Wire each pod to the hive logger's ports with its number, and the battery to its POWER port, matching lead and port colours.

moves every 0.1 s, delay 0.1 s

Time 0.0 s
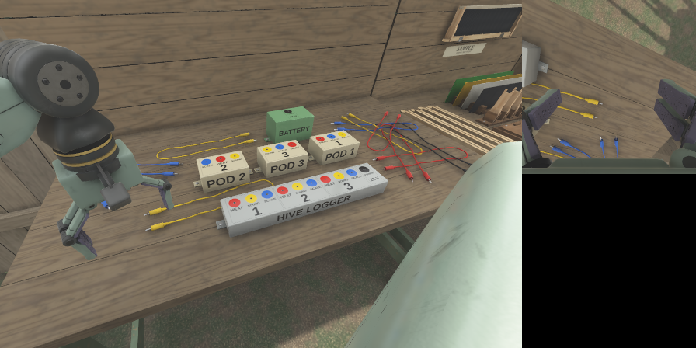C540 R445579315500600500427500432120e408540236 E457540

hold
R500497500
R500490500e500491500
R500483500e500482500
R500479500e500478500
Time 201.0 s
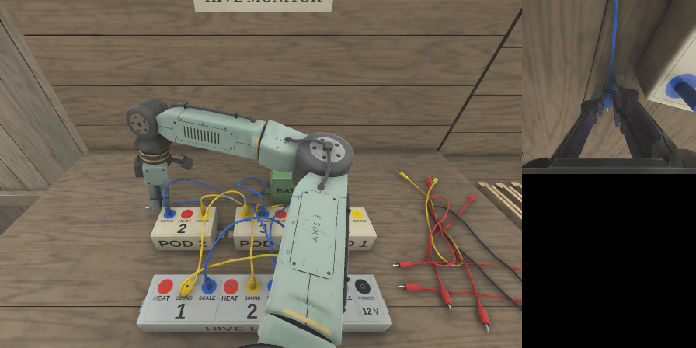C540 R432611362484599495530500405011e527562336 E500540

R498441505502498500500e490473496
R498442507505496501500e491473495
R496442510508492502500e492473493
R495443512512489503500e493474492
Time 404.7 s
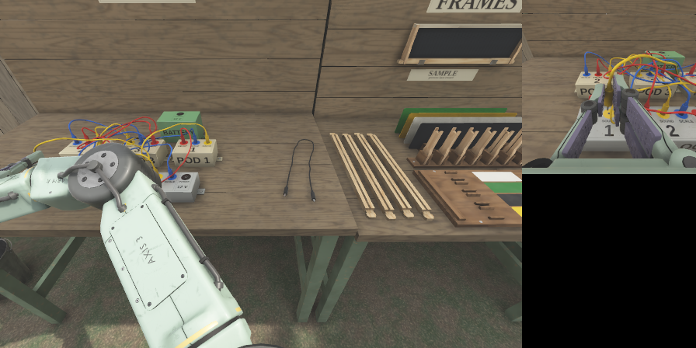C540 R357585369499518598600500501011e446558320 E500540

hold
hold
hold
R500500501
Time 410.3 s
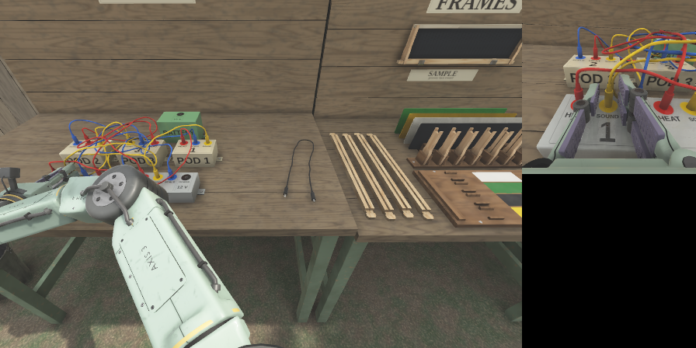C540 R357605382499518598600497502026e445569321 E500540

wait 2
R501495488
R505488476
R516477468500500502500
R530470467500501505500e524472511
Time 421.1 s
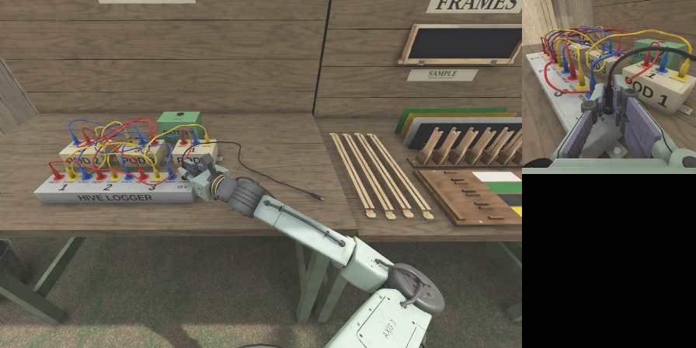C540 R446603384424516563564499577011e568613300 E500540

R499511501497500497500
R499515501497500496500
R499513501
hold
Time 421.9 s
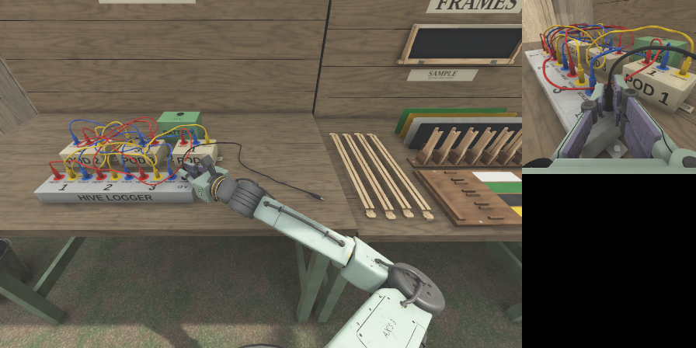C540 R446605384424517563564499577011e568613300 E500540

hold
R500498500501500501515
hold
hold
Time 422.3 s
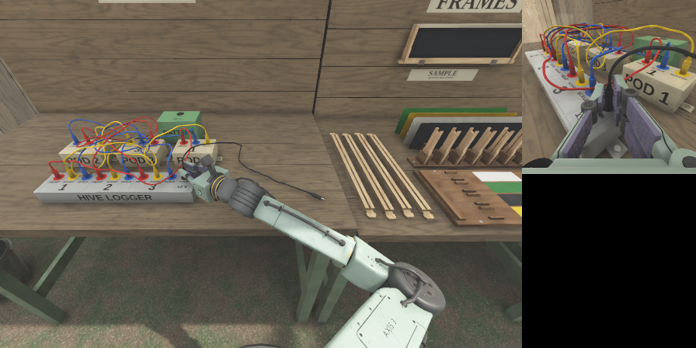C540 R446605384424517563564499577012e568613300 E500540

R500500500
hold
hold
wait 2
R507492494
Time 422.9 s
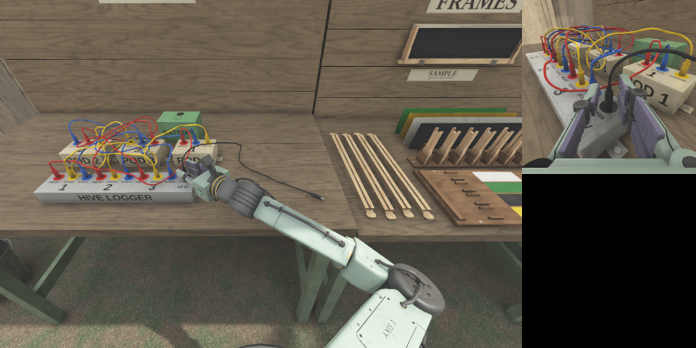C540 R446604384424516563564499577026e568613300 E500540

R514481489500501499500
R516465489497504498500e512478497
R513455492494508497500
R504449497492511495500
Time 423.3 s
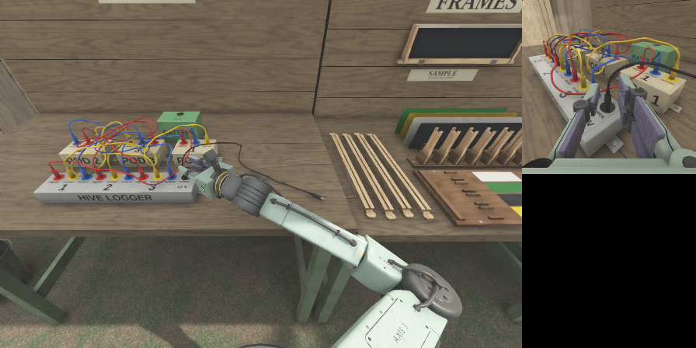C540 R450596381426518565566499575026e572608298 E500540

R495447501492514494500
R487447502491516494500
R484449503491517494500
R480447507491519494500
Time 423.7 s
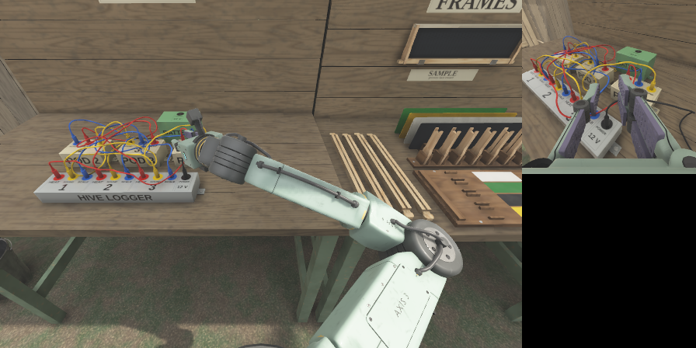C540 R450574380442532575579502561026e567586311 E500540

R478449511492519494500
R478454512493517495500
R482461512494514496500
R486468510496509497500
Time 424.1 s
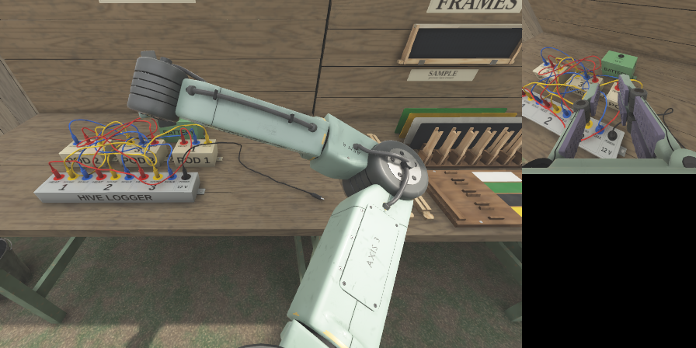C540 R441553384466546582592501538026e546556325 E500540

R489475507499505499500
R494486504
R498496502
hold
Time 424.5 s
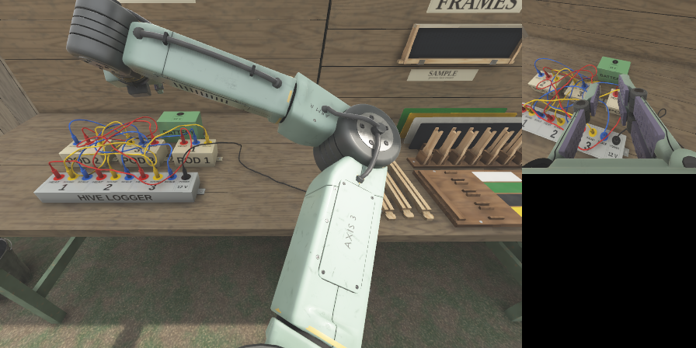C540 R436542387475550583596500529026e535546328 E500540

hold
hold
hold
R512505499
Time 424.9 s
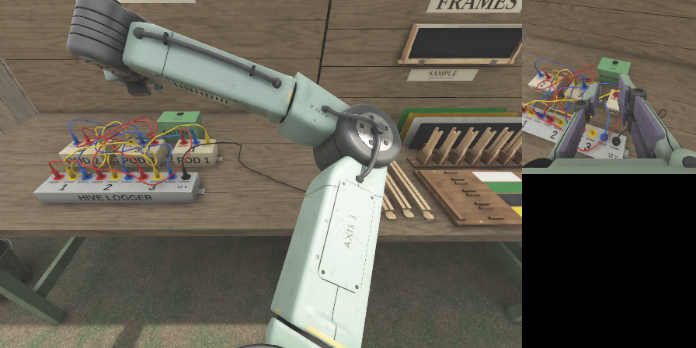C540 R436542387474550583596500529026e535546328 E500540

R525511497
R538516495498502502500
R544518494496504505500e537520485
R539516495493508512500e530520487
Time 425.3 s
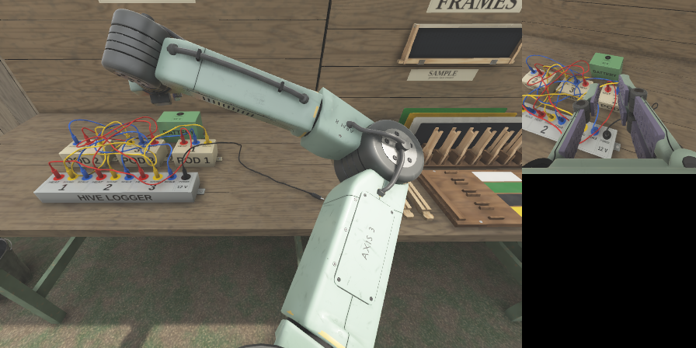C540 R448547386475550583596503528026e544551325 E500540

R534513495489513517500
R529512496487515519500
R528511496488516519500
R528510496488517520500
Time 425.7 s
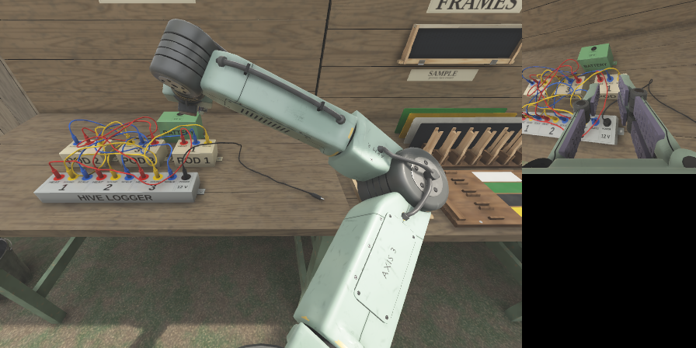C540 R462553384476556579595529507026e554559321 E500540

R527510496488517519500
R526510496489517518500
R526511495488518518500
R526509496489519517500
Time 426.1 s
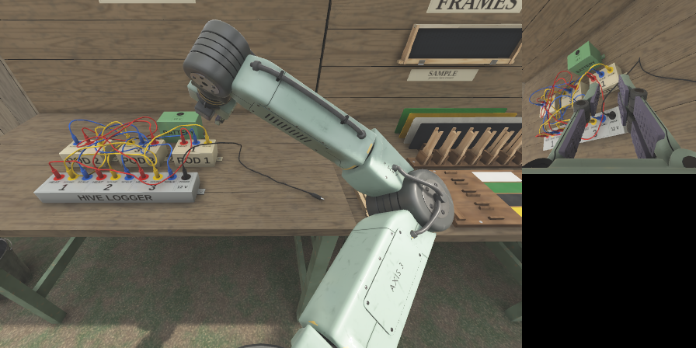C540 R474557382479563575581554478026e560568318 E500540

R525509496489519517500e509510493
R525509496489519517500e510511492
R525509496489520517500e509509492
R524509496490520516500e513499486
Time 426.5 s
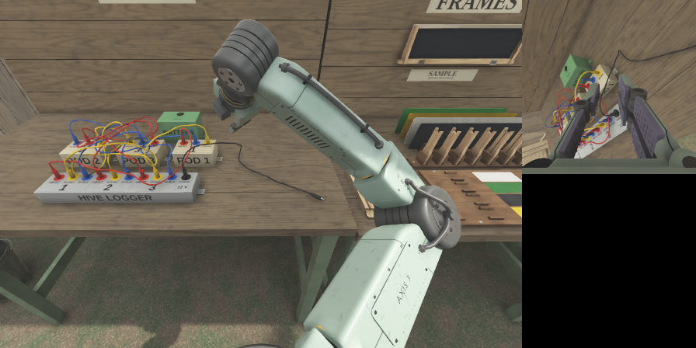C540 R485561380482570569555566448026e563573315 E500540

R524509495490520515500e515494483
R523508495490520515500e514496484
R522508496490521515500e513494484
R522508496490522515500e512496485
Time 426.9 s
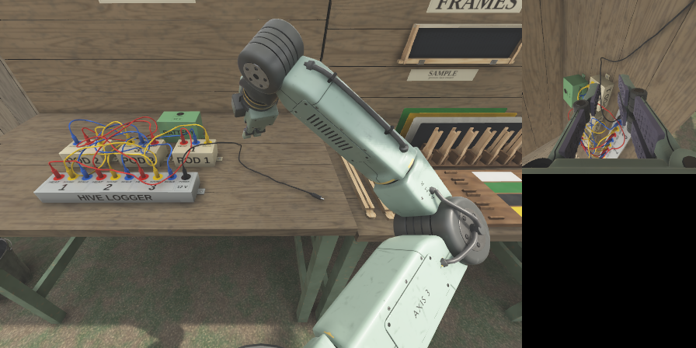C540 R495565378485576563519565427026e569573309 E500540

R522507496491522514500e509498488
R522508496491522514500e510494485
R522508496491523513500e511491483
R521508495491523513500e509496486
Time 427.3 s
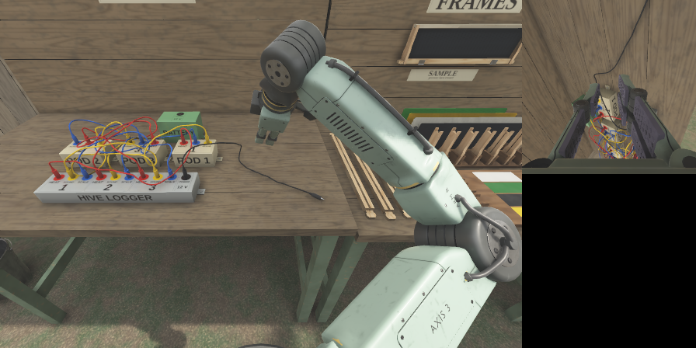C540 R505568376488581557480554418026e574571302 E500540

R520507495492523513500e507494487
R520507496492523512500e508489484
R519507496492523511500e506490487
R518507496492524511500e505495490
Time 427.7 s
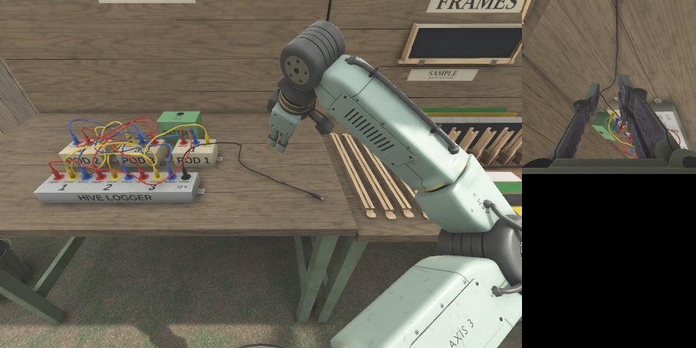C540 R513572374491586550444537426026e578567296 E500540

R518507496492524511500e504497492
R518506496493523510500e505490487
R515505497494520508500e505486485
R513505497495518506500e503490490
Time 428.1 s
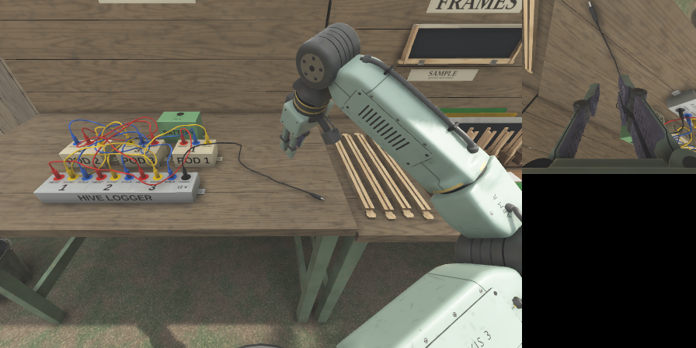C540 R521574373494590544417520447026e580565291 E500540

R510504498496515505500
R506502499498509503500
R502501500499503501500
hold
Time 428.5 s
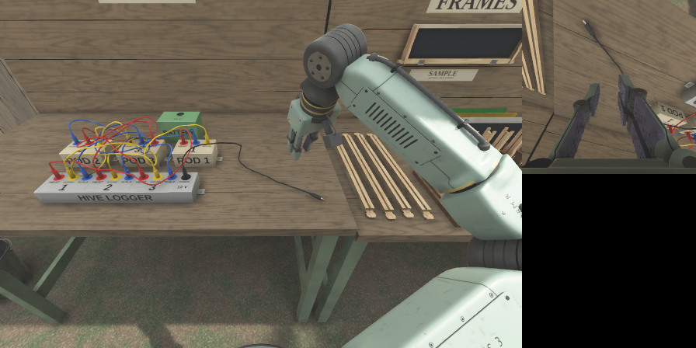C540 R524576372496591540408512463026e581562288 E500540

hold
B501501500
B506506500
B514515500
B523524500
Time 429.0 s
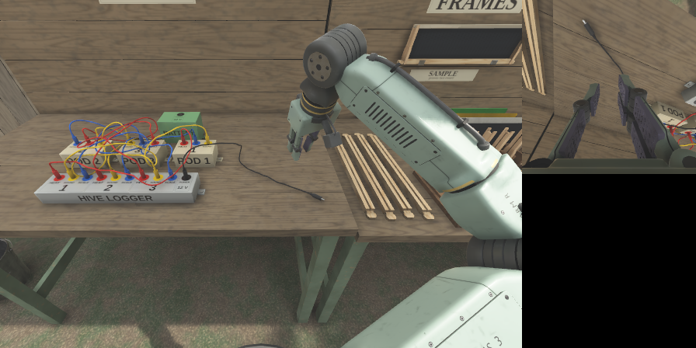C540 R524576372495591540408512463026e580562289 E500540

B528529501
B527528501
B520522500
B510512500
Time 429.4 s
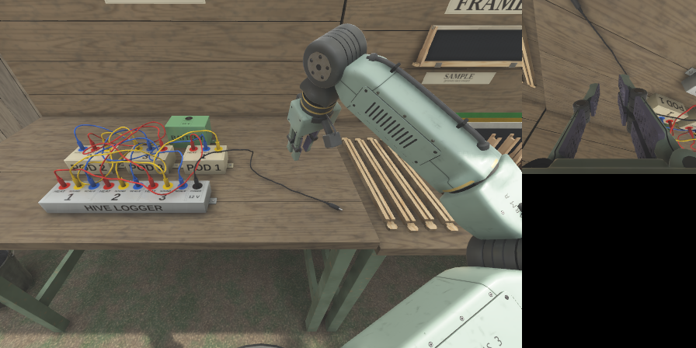C540 R524576372496592540408512462026e581562288 E500540

hold
hold
hold
hold
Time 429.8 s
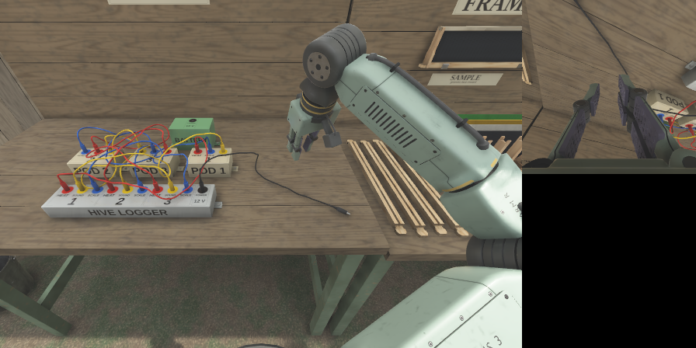C540 R524576372496592540408512463026e581562289 E500540

hold
hold
R505502499498507502500
R510504498496515505500
